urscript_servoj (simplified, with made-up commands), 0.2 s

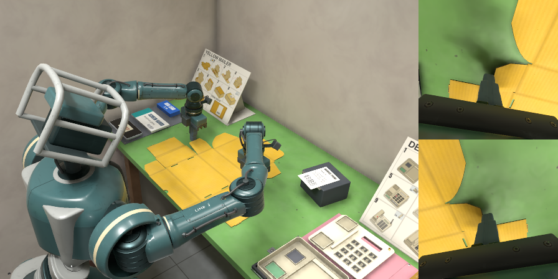R joints 96 16 -95 63 -86 93 -131, 574 -111 854, 0 -7 -100, -5 -100 7, 0. L joints 103 29 -110 63 103 -85 28, 591 243 853, 0 7 -100, -5 -100 -7, 0. Torso joints 256. Base. Camera -251 -874 1816, 52 63 -57, 77 -64 0
right: servoj([1.6735, 0.2872, -1.6537, 1.0925, -1.5046, 1.6228, -2.2895])
right: rq_move(255)
left: servoj([1.8037, 0.5091, -1.9241, 1.0981, 1.7968, -1.4896, 0.4914])
left: rq_move(255)
set_torso([0.256])
set_base([0.000, 0.000, 0.0000])

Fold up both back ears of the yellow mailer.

right: servoj([1.6938, 0.2667, -1.6220, 1.0651, -1.4744, 1.6338, -2.2927])
right: rq_move(254)
left: servoj([1.8194, 0.4909, -1.8873, 1.0780, 1.8314, -1.5181, 0.4845])
set_base([0.000, 0.000, -0.0001])
